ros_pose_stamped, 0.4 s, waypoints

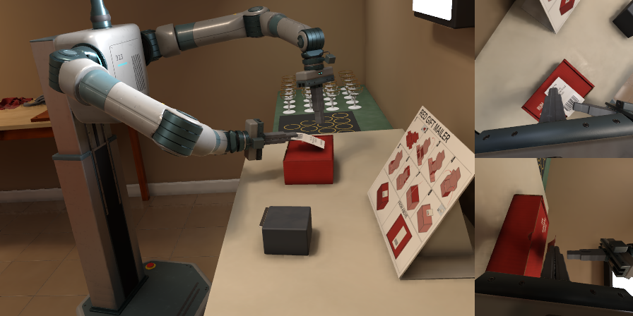R 648 85 135, 80 58 -12, 14 2 99, 0. L 737 103 186, 8 -12 -99, -57 -82 5, 0. Base. Camera 948 -1344 632, -31 88 -36, 95 29 -11
right_pose: {position: {x: 0.6477, y: 0.0853, z: 0.1349}, orientation: {x: 0.363, y: 0.656, z: 0.599, w: 0.281}}
right_gripper: {position: 0.0002}
left_pose: {position: {x: 0.7370, y: 0.1031, z: 0.1860}, orientation: {x: 0.953, y: -0.295, z: 0.058, w: 0.043}}
left_gripper: {position: 0.0000}
base: {forward: 0.0000, left: 0.0000, turn_left: 0.000}

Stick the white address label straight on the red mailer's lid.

right_pose: {position: {x: 0.6540, y: 0.0837, z: 0.1045}, orientation: {x: 0.362, y: 0.657, z: 0.599, w: 0.279}}
right_gripper: {position: 0.0000}
left_pose: {position: {x: 0.7361, y: 0.1023, z: 0.1040}, orientation: {x: 0.953, y: -0.295, z: 0.055, w: 0.042}}
base: {forward: -0.0001, left: 0.0000, turn_left: 0.000}
